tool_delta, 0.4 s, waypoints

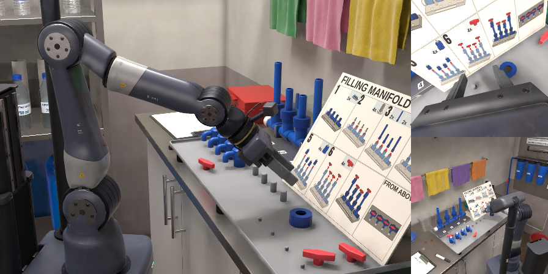R 179 453 1122, 74 67 -2, -3 0 -100, 62. Base. Camera 580, 0 31 95, 100 1 0

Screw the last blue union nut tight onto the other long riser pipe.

R488577518499495500500 B500500500
